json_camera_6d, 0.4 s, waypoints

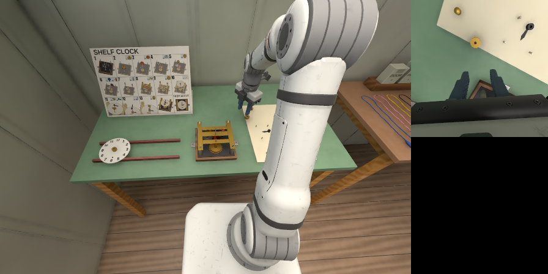R 179 -128 765, 0 61 80, 59 64 -49, 38. Camera 625, 0 -60 -80
{"arm": {"position": [0.179, -0.128, 0.765], "rotation": [0.809, -0.467, 0.357, 0.588, 0.644, -0.490], "gripper": 0.038}}

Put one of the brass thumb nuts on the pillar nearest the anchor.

{"arm": {"position": [0.215, -0.126, 0.822], "rotation": [0.714, -0.557, 0.423, 0.700, 0.569, -0.431], "gripper": 0.038}}
